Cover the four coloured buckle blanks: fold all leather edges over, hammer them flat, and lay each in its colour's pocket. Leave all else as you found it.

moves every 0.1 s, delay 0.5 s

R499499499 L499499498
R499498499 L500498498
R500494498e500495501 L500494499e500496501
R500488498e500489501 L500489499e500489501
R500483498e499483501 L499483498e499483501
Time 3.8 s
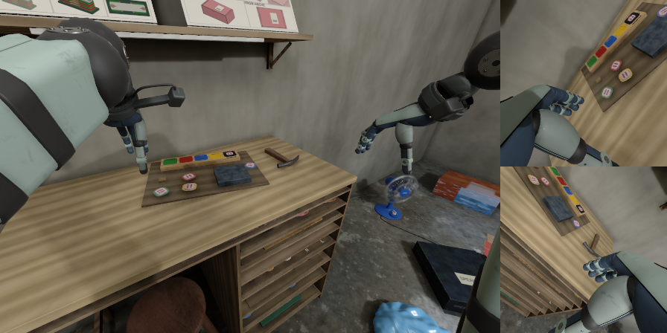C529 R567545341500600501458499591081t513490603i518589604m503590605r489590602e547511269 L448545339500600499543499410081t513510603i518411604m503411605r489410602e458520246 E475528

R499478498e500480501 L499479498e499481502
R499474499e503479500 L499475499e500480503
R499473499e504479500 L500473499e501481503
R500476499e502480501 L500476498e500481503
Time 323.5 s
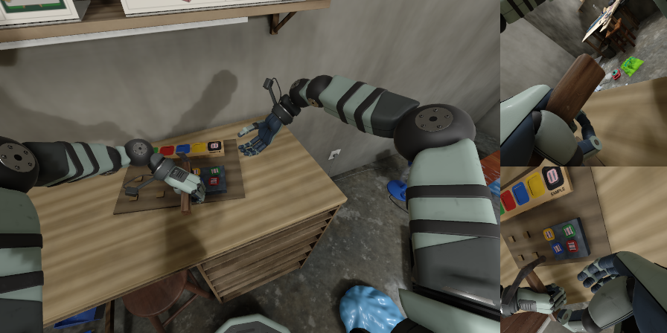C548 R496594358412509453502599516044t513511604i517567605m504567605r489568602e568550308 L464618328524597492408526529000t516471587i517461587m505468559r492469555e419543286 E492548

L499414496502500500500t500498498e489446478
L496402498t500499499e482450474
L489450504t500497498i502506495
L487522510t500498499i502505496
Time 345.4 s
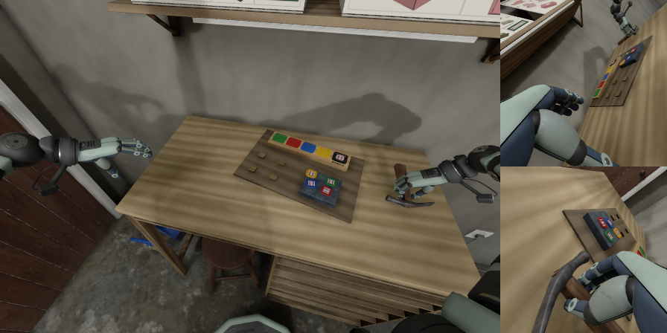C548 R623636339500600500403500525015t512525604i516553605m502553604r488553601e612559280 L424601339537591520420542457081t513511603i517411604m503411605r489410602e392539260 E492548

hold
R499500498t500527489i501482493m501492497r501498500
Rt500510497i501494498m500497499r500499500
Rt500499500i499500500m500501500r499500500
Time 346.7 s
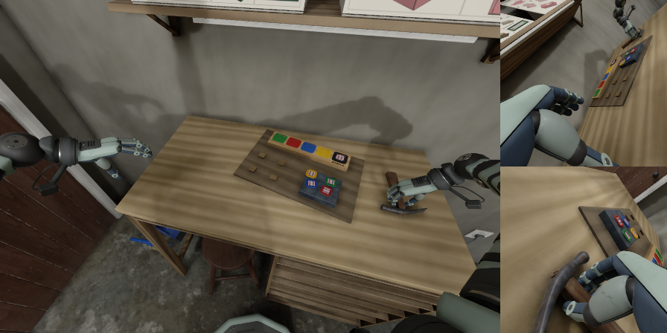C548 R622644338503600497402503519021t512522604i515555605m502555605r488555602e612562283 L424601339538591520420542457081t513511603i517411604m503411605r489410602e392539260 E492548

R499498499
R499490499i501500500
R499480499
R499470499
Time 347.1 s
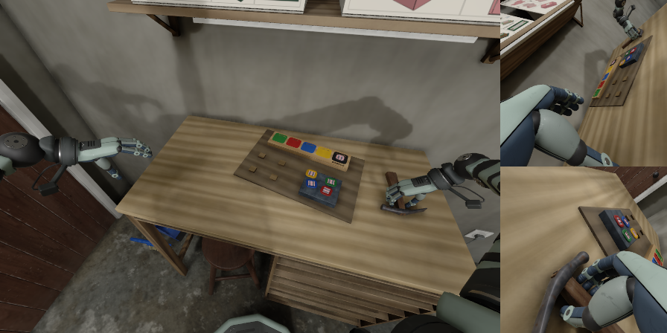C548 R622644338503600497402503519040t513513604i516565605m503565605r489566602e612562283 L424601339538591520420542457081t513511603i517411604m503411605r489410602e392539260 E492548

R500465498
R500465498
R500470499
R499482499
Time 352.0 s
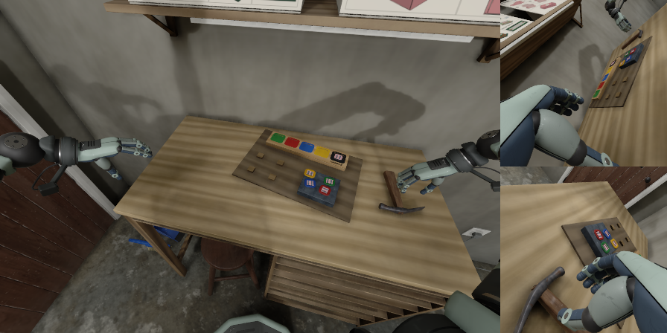C548 R622625338503600497402503519042t513512604i518566605m503566605r489567602e612551278 L425601339538591520420542457081t513511603i517411604m503411605r489410602e393539261 E492548

B500499424
B500499421
B500499419
B500498419
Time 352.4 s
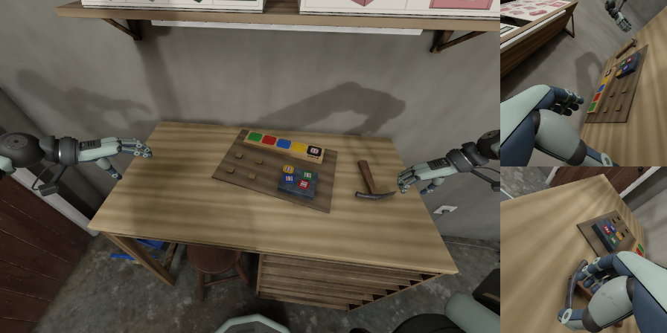C548 R622625338503600497402503519042t513512604i518566605m503566605r489567602e612551276 L424601339538591520420542457081t513511603i517411604m503411605r489410602e393539263 E492548

B500498421
B499499423
B499499429
B500499436
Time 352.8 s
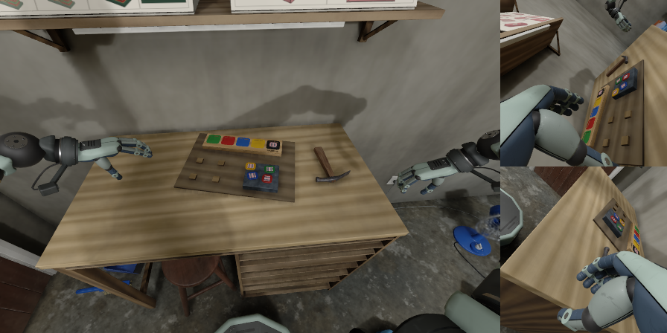C548 R622625338503600497402503519042t513512604i518566605m503566605r489567602e612551276 L424601339538591519420542457081t513511603i517411604m503411605r489410602e393539263 E492548

B500499445
B500499453
B500499464
B500500475
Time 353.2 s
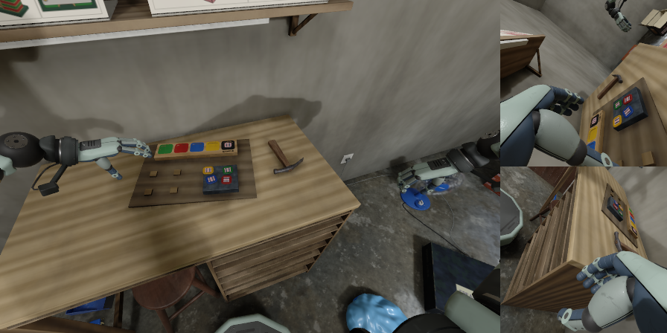C548 R622625337503600497402503519042t513512604i518566605m503566605r489567602e612551276 L424601339537591519420542457081t513511603i517411604m503411605r489410602e393539262 E492548

B500500485
hold
hold
hold
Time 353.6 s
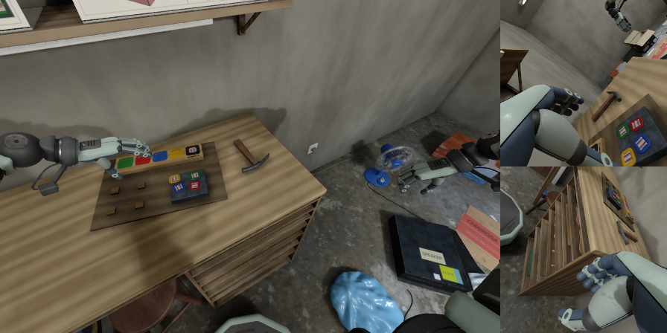C548 R622625338503600497402503519042t513512604i518566605m503566605r489567602e610551279 L424601339537591519420542457081t513511603i517411604m503411605r489410602e392539260 E492548

hold
hold
hold
hold
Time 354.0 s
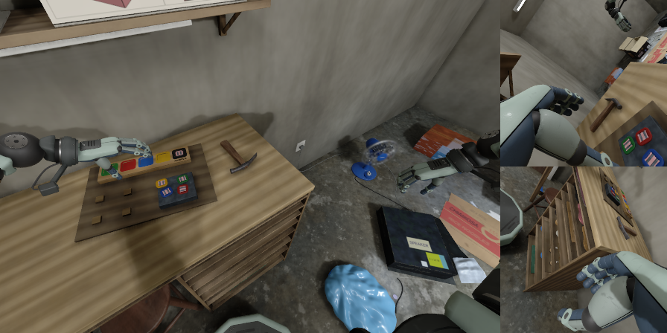C548 R622625338503600497402503519042t513512604i518566605m503566605r489567602e610551279 L424601339537591519420542457081t513511603i517411604m503411605r489410602e392539260 E492548

Lm500501500
Li499500500m500513500r500507501
Li497500500m500539488r500528498
Li496500500m501547471r501550478
Lm502537461r502547458
Li498500500m502517469r501527460
Lr501508476
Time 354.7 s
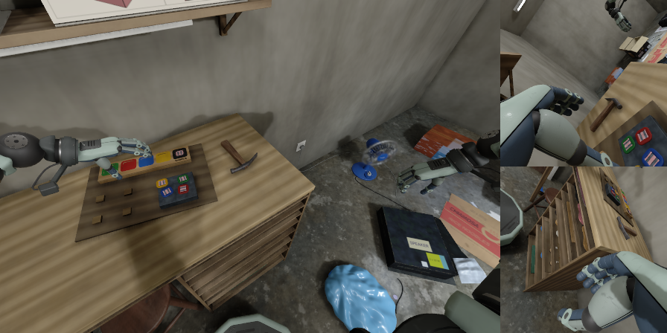C548 R622625338503600497402503519042t513512604i518566605m503566605r489567602e610551279 L424601339538591520420542457081t513511603i517411604m503414605r490411602e392539260 E492548

Lm500501494
Lr501500495
L500505501499501502500t500492501i500503501m500500499
L501514506498501505500t500489498i500507502
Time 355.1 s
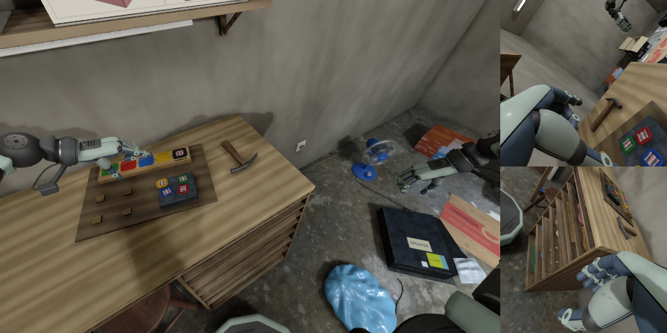C548 R622625338503600497402503519042t513512604i518566605m503566605r489567602e610551279 L424601339538591520420542457062t513511603i513411604m505462569r491466566e392539260 E492548

L502523510497502508500t500487493i500510499r500500499
L502527513496503509500t500488488i500511493
L502530514495503510500t500490489i500510489
L502532514495503511500t500496494i500509488
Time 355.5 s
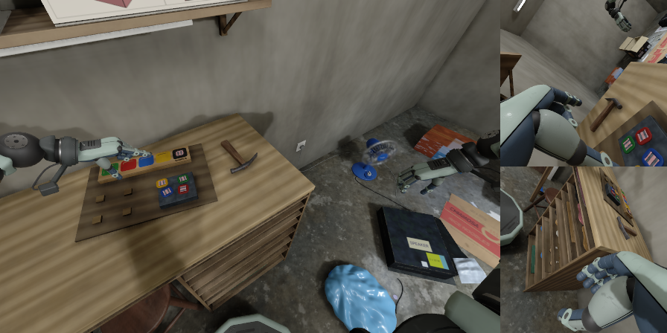C548 R622625338503600497402503519042t513512604i518566605m503566605r489567602e611551279 L424601340537591519419541458060t513509604i513411604m505463563r492466557e392539261 E492548

L502532514495503512500t500497497i500503494
L503531514495504513500i500501499
L502529513496503512500t500497499i500501501m500500499r500500499
L502526511496502509500t500500499i500501498m500500499r499500500
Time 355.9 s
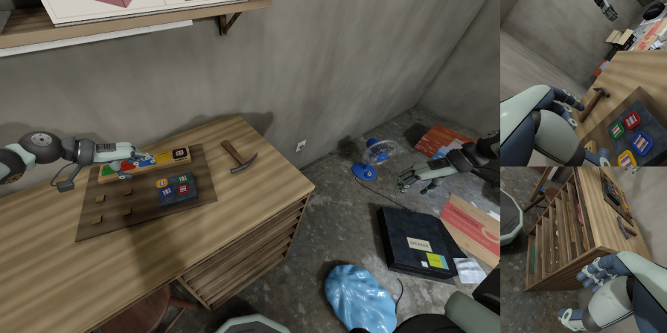C548 R622625338503600497402503519042t513512604i518566605m503566605r489567602e610551279 L425615345523597511413526459034t513492593i513427597m505463563r492466556e397542270 E492548

L501523509497502507500t500499500i500503498
L501520508497502507500t500501500i500500498m500500501
L500515505498501505500m500500501
L500507502r501500500
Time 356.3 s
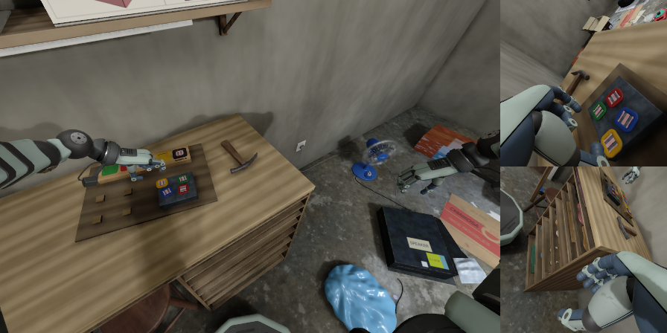C548 R622625337503600497402503519042t513512604i518566605m503566605r489567602e610551279 L425626351508600504408509462031t513490591i513430594m505463562r492466555e406548281 E492548

hold
hold
hold
L500508498500499500500t500497500i500503500
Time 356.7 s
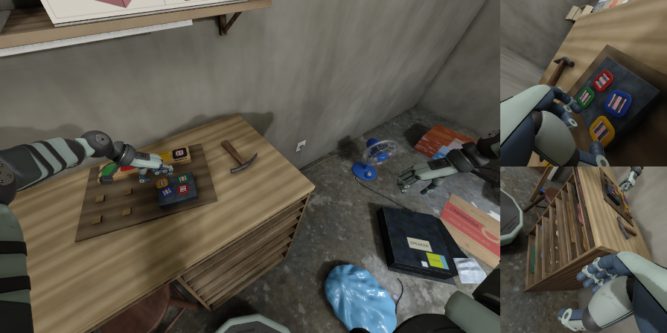C548 R622625337503600497402503519042t513512604i518566605m503566605r489567602e610550279 L426635354499600499407499464030t513490591i513431591m505463563r491466556e411554287 E492548

L500516498500498500500m500500499
L500517498500498500500t500499500i500501500m500500499
L499512499t500499500i500501500
L500506499m500500501
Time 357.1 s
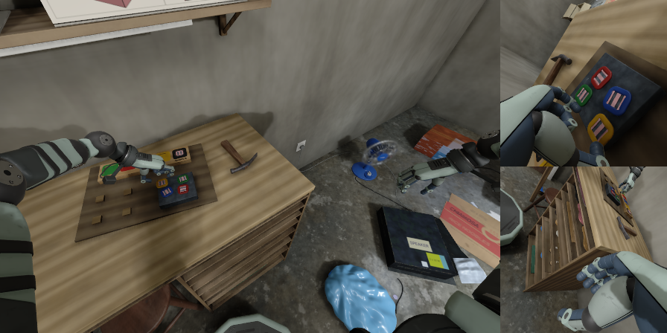C548 R622625337503600497402503519042t513512604i518566605m503566605r489567602e610550279 L426636355499600499407498464030t513490591i513431591m505463563r492466556e411555287 E492548

Lm500500501
L499502498
Lt500499500i500501501
Lt500495500i500505501
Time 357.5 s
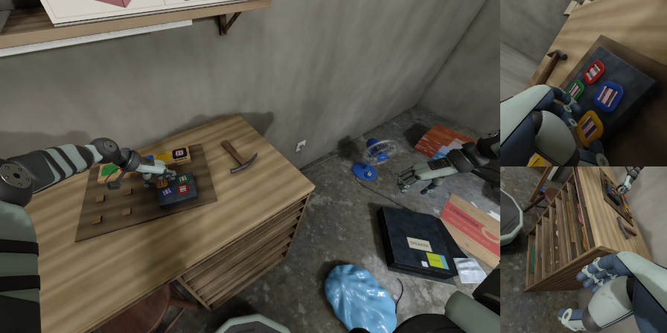C548 R622625337503600497402503519042t513512604i518566605m503566605r489567602e610551279 L426642355499600499407498462027t513488591i513433591m505463562r492466556e411558288 E492548

Lt501492500i501508501
Lt501490500i501511501
Lt501492500i501511501
Lt500502499i500499500m500500499
Lt500500498i501502498m500500498r500500498
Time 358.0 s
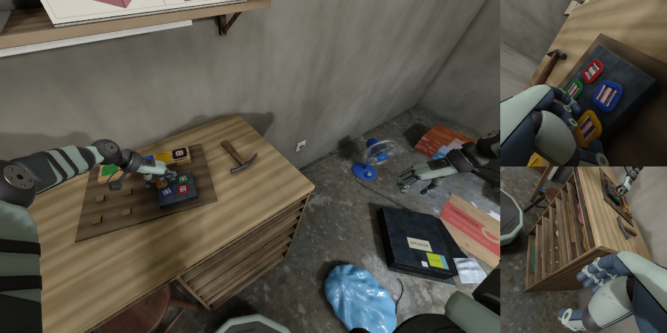C548 R622625338503600497402503519042t513512604i518566605m503566605r489567602e610551279 L426642355499600500407499462023t513485591i513436591m505463563r492466556e411558289 E492548

Lt500498497i501503497m500500497
Lt500499499i500501499m500500497r500500497
Lt500496499i500503500m500500497
Li500504500m500500497r500500498
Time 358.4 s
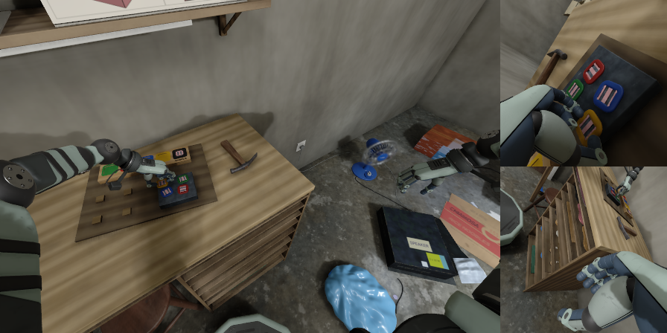C548 R622625338503600497402503519042t513512604i518566605m503566605r489567602e610551279 L426641355499600500408499462018t514482592i514441592m505463563r492466556e411558289 E492548

Lr500500498
Li501505500m500500498
L499501498
L499498498t500495499i501506499m500500498r500499498
